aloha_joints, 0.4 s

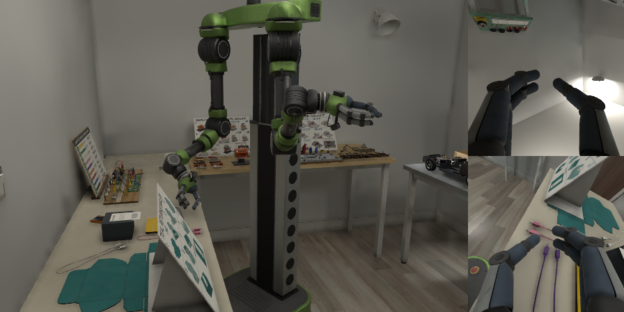R joints -10 -8 83 50 -86 -18, 414 22 89, 44 77 -47, 87 -24 43, 19, tips 0 -18 146, 12 18 147, -12 18 146. L joints 48 7 122 97 83 122, 260 723 519, 0 98 -21, -97 5 23, 21, tips 0 20 145, 12 -18 146, -12 -19 146. Torso joints 764. Base. Camera 1252 1275 672, -63 -73 -24, -76 66 -1
[0.845, 0.131, 2.137, 1.691, 1.450, 2.123, 0.17, 0.000, 0.020, 0.145, 0.012, -0.018, 0.146, -0.012, -0.019, 0.146, -0.179, -0.148, 1.454, 0.881, -1.492, -0.314, 0.15, 0.000, -0.018, 0.146, 0.012, 0.018, 0.147, -0.012, 0.018, 0.146, 0.764, 0.000, 0.000, 0.000]

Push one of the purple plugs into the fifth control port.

[0.847, 0.130, 2.139, 1.694, 1.450, 2.122, 0.17, 0.000, 0.020, 0.145, 0.012, -0.018, 0.146, -0.012, -0.019, 0.146, -0.124, -0.030, 1.210, 0.847, -1.512, -0.495, 0.14, 0.000, -0.018, 0.146, 0.012, 0.017, 0.147, -0.012, 0.017, 0.146, 0.765, 0.000, 0.000, 0.000]
